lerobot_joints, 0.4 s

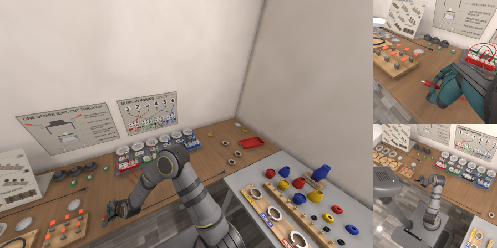R joints -9 49 36 117 18 -29 3, 398 365 37, -10 54 -84, 98 19 1, 1, tips 15 28 90, 16 47 91, 5 37 55. Torso joints 566. Base. Camera 20 123 756, 75 -34 -57, -42 -91 0
{"j1.pos": -8.8, "j2.pos": 48.9, "j3.pos": 35.9, "j4.pos": 117.0, "j5.pos": 18.5, "j6.pos": -28.6, "j7.pos": 3.3, "grip.pos": 1, "thumb_x.pos": 14.7, "thumb_y.pos": 28.3, "thumb_z.pos": 90.1, "index_x.pos": 16.3, "index_y.pos": 46.9, "index_z.pos": 91.4, "middle_x.pos": 5.1, "middle_y.pos": 36.7, "middle_z.pos": 54.9, "t1.pos": 565.8, "forward.pos": 0.0, "left.pos": 0.0, "turn_left.pos": 0.0}

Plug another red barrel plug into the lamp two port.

{"j1.pos": -8.8, "j2.pos": 47.7, "j3.pos": 36.0, "j4.pos": 117.2, "j5.pos": 19.2, "j6.pos": -27.8, "j7.pos": 3.2, "grip.pos": 1, "thumb_x.pos": 15.9, "thumb_y.pos": 35.5, "thumb_z.pos": 86.9, "index_x.pos": 17.1, "index_y.pos": 39.9, "index_z.pos": 87.4, "middle_x.pos": 5.2, "middle_y.pos": 37.7, "middle_z.pos": 52.6, "t1.pos": 565.8, "forward.pos": 0.0, "left.pos": 0.0, "turn_left.pos": 0.0}
